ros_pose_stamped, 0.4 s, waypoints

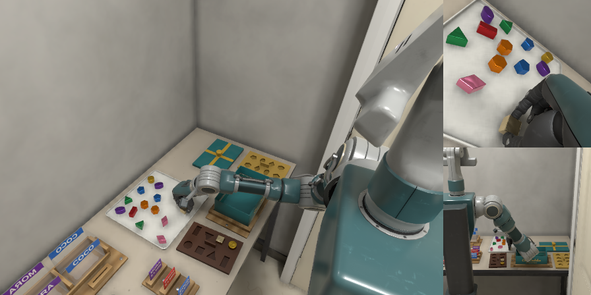R 524 -264 825, 0 0 -100, 98 -20 0, 10, tips 15 28 124, 16 61 125, 7 44 72, -10 41 65, -21 39 58. Base. Camera 170 287 1628, 29 -72 -63, -92 -40 4
pose: {position: {x: 0.5244, y: -0.2643, z: 0.8253}, orientation: {x: -0.776, y: -0.631, z: 0.002, w: 0.000}}
gripper: {position: 0.0099}
thumb: {thumb_x: 0.0149, thumb_y: 0.0275, thumb_z: 0.1243}
index: {index_x: 0.0156, index_y: 0.0611, index_z: 0.1250}
middle: {middle_x: 0.0068, middle_y: 0.0437, middle_z: 0.0725}
ring: {ring_x: -0.0100, ring_y: 0.0406, ring_z: 0.0646}
little: {little_x: -0.0211, little_y: 0.0391, little_z: 0.0583}
base: {forward: 0.0000, left: 0.0000, turn_left: 0.000}

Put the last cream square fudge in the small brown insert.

pose: {position: {x: 0.5150, y: -0.2547, z: 0.8462}, orientation: {x: -0.773, y: -0.635, z: 0.002, w: 0.001}}
gripper: {position: 0.0000}
thumb: {thumb_x: 0.0161, thumb_y: 0.0354, thumb_z: 0.1232}
index: {index_x: 0.0169, index_y: 0.0538, index_z: 0.1238}
middle: {middle_x: 0.0068, middle_y: 0.0437, middle_z: 0.0685}
ring: {ring_x: -0.0100, ring_y: 0.0405, ring_z: 0.0606}
little: {little_x: -0.0210, little_y: 0.0391, little_z: 0.0550}
base: {forward: 0.0000, left: -0.0002, turn_left: 0.000}
